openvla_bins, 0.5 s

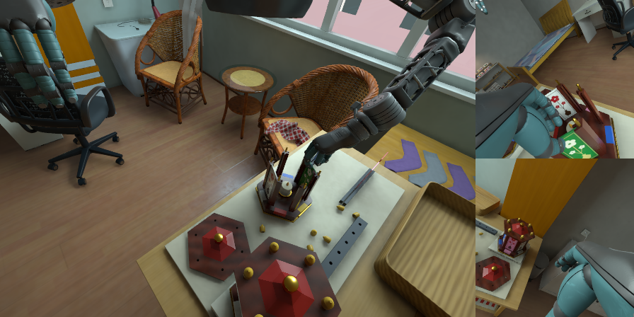R -270 -125 326, -8 69 72, 52 64 -56, 96, tips 15 -12 123, 21 106 124, 4 106 125, -13 107 122. L 239 12 660, -15 70 70, 96 -7 28, 18, tips 15 -30 124, 23 -63 125, 6 -63 125, -10 -40 64. Base. Camera 1438, 7 -68 -73

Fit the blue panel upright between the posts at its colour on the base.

128 128 128 128 128 128 255 128 128 128 128 128 128 128 128 128 128 128 128 153 78 124 124 171 172 49 128 128 128 128 128 128 128 128 128 128 128 129 128 128 128
